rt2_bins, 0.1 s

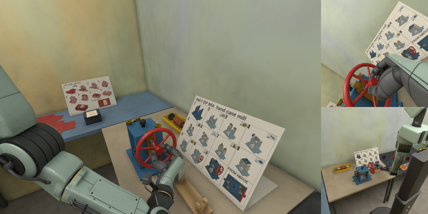R 508 -53 155, 13 99 2, 99 -13 0, 22, tips 19 33 148, 30 72 150, 7 75 149, -13 51 67. Base. Camera 261 -510 553, 47 79 -38, 83 -54 -10

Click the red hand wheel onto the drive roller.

0 128 130 128 129 128 128 239 128 128 128 128 128 128 128 128 128 128 128 128 128 128 128
